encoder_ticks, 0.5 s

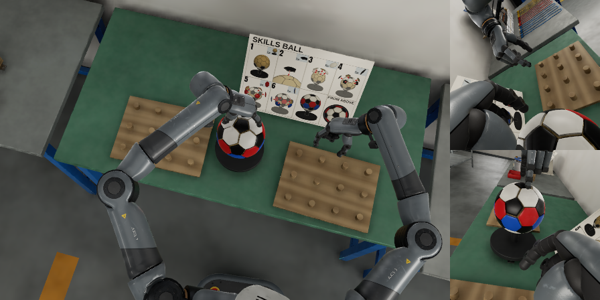R joints 74 58 -64 67 131 -80 -38, 617 -195 991, -39 17 -91, 39 92 0, 41, tips 16 7 123, 27 85 125, 6 44 75, -13 40 67. L joints 87 56 -70 81 121 -66 -41, 640 88 1055, 1 0 -100, -15 99 0, 61, tips 16 6 124, 28 -99 125, 6 -44 75, -13 -41 67. Torso joints 632. Base. Camera 103 66 2334, 32 5 -95, 14 -99 0
2891,2708,1317,2808,3536,1141,1614,41,16,7,123,27,85,125,6,44,75,-13,40,67,3036,2681,1250,2971,3422,1294,1577,61,16,6,124,28,-99,125,6,-44,75,-13,-41,67,632,0,0,2048

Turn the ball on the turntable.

2891,2709,1317,2809,3535,1141,1614,40,16,7,123,27,86,125,6,44,75,-13,40,67,3018,2686,1247,2989,3409,1316,1575,61,16,6,124,28,-98,125,6,-44,75,-13,-41,66,632,0,0,2048
